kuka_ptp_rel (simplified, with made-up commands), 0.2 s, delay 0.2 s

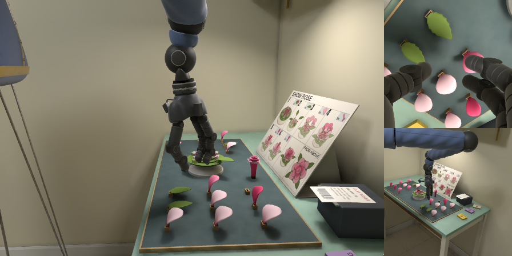R joints 93 50 -118 119 -66 -18 130, 630 -296 929, 10 -4 -99, 89 46 7, 43, tips 0 -33 176, 15 32 178, -15 32 178. Torso joints 862. Base. Camera 435 -926 1174, 28 93 -23, 96 -30 -2

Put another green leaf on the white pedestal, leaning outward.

PTP_REL {A1 -0.45, A2 0.91, A3 -1.44, A4 0.06, A5 1.99, A6 -0.92, A7 -3.53}
GRIP(42.7)
SET_torso({t1 -6.9})
SET_base({forward 0.1, left 0.1, turn_left 0.06})
